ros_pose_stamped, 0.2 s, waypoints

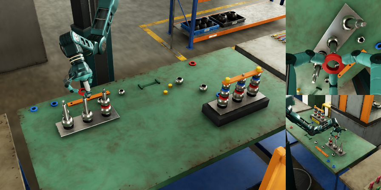R 306 -486 997, 0 0 -100, -94 33 0, 37, tips 0 -28 136, 23 13 135, -22 13 135. Base. Camera 1148 -1167 1806, -47 63 -62, 80 60 0
pose: {position: {x: 0.3059, y: -0.4859, z: 0.9968}, orientation: {x: 0.577, y: -0.817, z: -0.002, w: 0.000}}
gripper: {position: 0.0368}
thumb: {thumb_x: 0.0000, thumb_y: -0.0277, thumb_z: 0.1358}
index: {index_x: 0.0230, index_y: 0.0133, index_z: 0.1353}
middle: {middle_x: -0.0223, middle_y: 0.0129, middle_z: 0.1351}
base: {forward: 0.0000, left: 0.0000, turn_left: 0.000}

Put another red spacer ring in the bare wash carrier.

pose: {position: {x: 0.3060, y: -0.4849, z: 0.9822}, orientation: {x: 0.577, y: -0.817, z: 0.005, w: -0.004}}
gripper: {position: 0.0217}
thumb: {thumb_x: 0.0000, thumb_y: -0.0127, thumb_z: 0.1268}
index: {index_x: 0.0080, index_y: -0.0007, index_z: 0.1247}
middle: {middle_x: -0.0083, middle_y: -0.0001, middle_z: 0.1241}
base: {forward: -0.0001, left: 0.0000, turn_left: 0.000}
